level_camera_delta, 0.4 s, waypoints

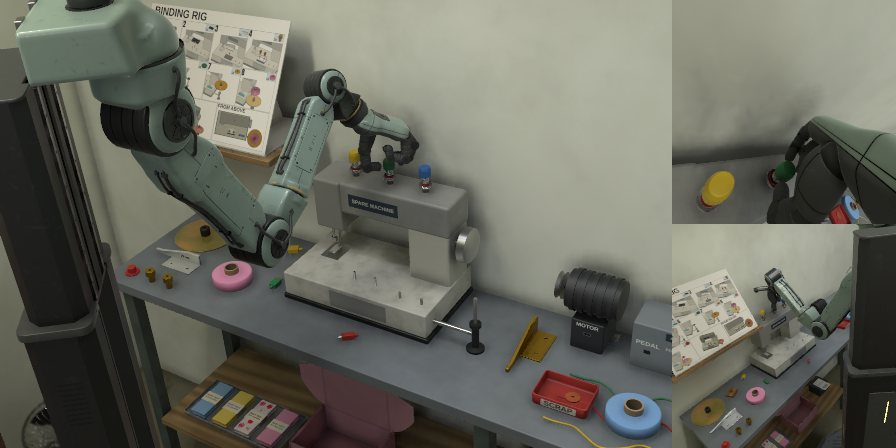R 44 888 1694, 4 100 1, 97 -4 24, 21, tips 21 28 129, 23 84 130, 8 52 85, -13 50 75. Base. Camera 1205, -4 52 86, 100 9 0

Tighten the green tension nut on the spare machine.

R493463489501500494499t502500500i500500500m500501504r500499504 B500500500
